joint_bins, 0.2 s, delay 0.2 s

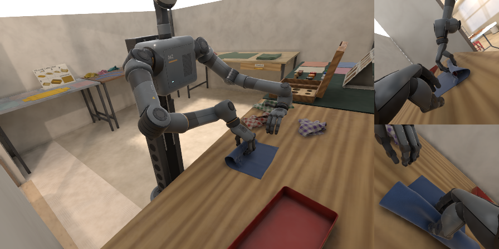R joints 46 40 -85 112 15 -75 94, 470 -7 827, -8 1 -100, 100 3 -8, 22, tips 17 24 123, 25 62 125, 6 63 124, -14 60 122. L joints 21 39 -19 76 113 -76 -87, 533 173 848, 2 -53 -85, -4 85 -53, 22, tips 17 -28 124, 25 -66 124, 6 -66 125, -14 -67 121. Torso joints 706. Base. Camera 749 -716 1379, -58 66 -47, 78 61 -11

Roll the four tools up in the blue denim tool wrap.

132 126 136 121 156 128 114 3 128 129 128 128 127 128 128 127 128 128 128 128 128 128 128 128 128 128 128 59 128 128 128 128 128 128 128 128 128 128 128 128 128 128 128 128
